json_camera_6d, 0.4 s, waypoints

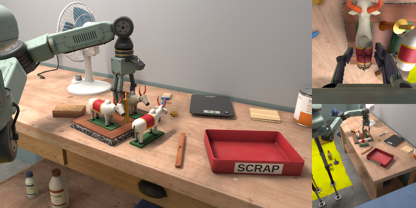R -110 -26 977, -1 93 36, -62 27 -73, 60. Base. Camera 417, 2 -93 -36
{"arm": {"position": [-0.110, -0.026, 0.977], "rotation": [0.783, 0.231, -0.577, -0.622, 0.274, -0.734], "gripper": 0.060}, "base": [0.000, 0.000, 0.000]}

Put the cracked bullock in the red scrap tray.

{"arm": {"position": [-0.111, -0.032, 0.974], "rotation": [0.783, 0.231, -0.577, -0.622, 0.274, -0.734], "gripper": 0.030}, "base": [0.000, 0.000, 0.000]}
